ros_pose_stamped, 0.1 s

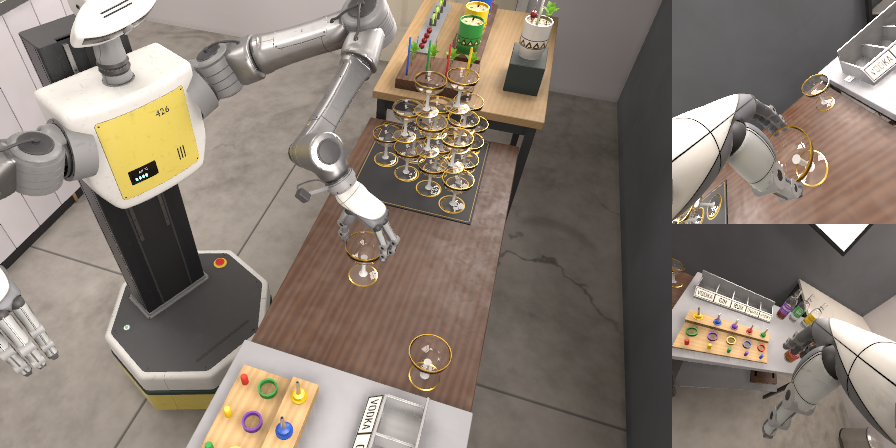R 495 -417 402, 0 0 -100, 100 0 0, 104, tips 9 -10 133, 25 112 135, 7 113 135, -11 113 131. L 624 173 201, 1 0 -100, -95 -30 0, 79, tips 11 -4 134, 26 -98 136, 7 -100 136, -11 -46 60. Base. Camera 1100 -405 1043, -48 50 -72, 72 69 0
right_pose: {position: {x: 0.4951, y: -0.4171, z: 0.4017}, orientation: {x: -0.707, y: -0.707, z: -0.001, w: 0.001}}
right_gripper: {position: 0.1037}
right_thumb: {thumb_x: 0.0088, thumb_y: -0.0100, thumb_z: 0.1331}
right_index: {index_x: 0.0249, index_y: 0.1122, index_z: 0.1349}
right_middle: {middle_x: 0.0065, middle_y: 0.1127, middle_z: 0.1353}
right_ring: {ring_x: -0.0114, ring_y: 0.1131, ring_z: 0.1313}
left_pose: {position: {x: 0.6237, y: 0.1733, z: 0.2006}, orientation: {x: -0.806, y: 0.592, z: -0.004, w: 0.000}}
left_gripper: {position: 0.0789}
left_thumb: {thumb_x: 0.0109, thumb_y: -0.0039, thumb_z: 0.1341}
left_index: {index_x: 0.0259, index_y: -0.0984, index_z: 0.1359}
left_middle: {middle_x: 0.0071, middle_y: -0.0996, middle_z: 0.1356}
left_ring: {ring_x: -0.0107, ring_y: -0.0460, ring_z: 0.0605}
base: {forward: 0.0000, left: 0.0000, turn_left: 0.000}

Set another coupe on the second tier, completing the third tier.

right_pose: {position: {x: 0.4949, y: -0.4171, z: 0.4019}, orientation: {x: -0.707, y: -0.707, z: 0.000, w: 0.000}}
left_pose: {position: {x: 0.6117, y: 0.2266, z: 0.2219}, orientation: {x: -0.818, y: 0.575, z: -0.003, w: 0.000}}
left_gripper: {position: 0.0638}
left_thumb: {thumb_x: 0.0108, thumb_y: -0.0154, thumb_z: 0.1346}
left_index: {index_x: 0.0248, index_y: -0.0940, index_z: 0.1365}
left_middle: {middle_x: 0.0070, middle_y: -0.0934, middle_z: 0.1355}
left_ring: {ring_x: -0.0107, ring_y: -0.0455, ring_z: 0.0609}
base: {forward: -0.0001, left: 0.0000, turn_left: 0.000}
